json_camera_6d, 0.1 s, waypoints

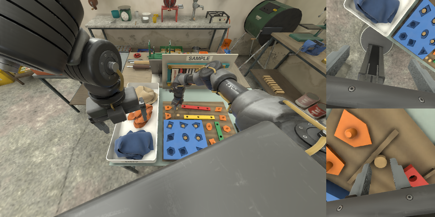R 114 -13 927, 0 59 81, 58 -66 48, 36. L -118 45 347, 0 59 81, 93 -31 22, 110. Camera 788, 0 -59 -81
{"right": {"position": [0.114, -0.013, 0.927], "rotation": [-0.814, -0.468, 0.346, 0.581, -0.659, 0.477], "gripper": 0.036}, "left": {"position": [-0.118, 0.045, 0.347], "rotation": [-0.377, -0.751, 0.542, 0.926, -0.306, 0.221], "gripper": 0.110}}

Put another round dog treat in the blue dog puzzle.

{"right": {"position": [0.114, -0.005, 0.938], "rotation": [-0.813, -0.469, 0.345, 0.582, -0.659, 0.476], "gripper": 0.036}, "left": {"position": [-0.118, 0.046, 0.347], "rotation": [-0.378, -0.750, 0.542, 0.926, -0.307, 0.221], "gripper": 0.110}}
